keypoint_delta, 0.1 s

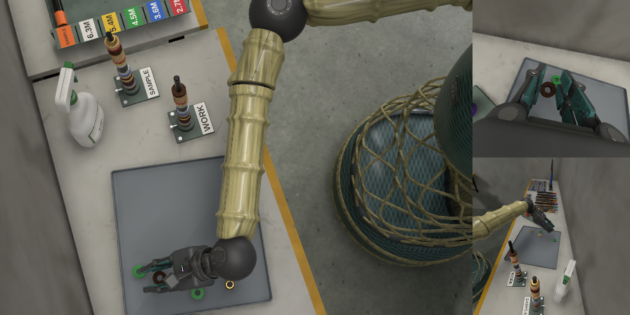R -139 1269 49, -70 70 -13, -18 1 98, 29. Camera 1371, 2 97 24, 100 -2 0

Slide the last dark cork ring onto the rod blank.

R505458530494502533505501477
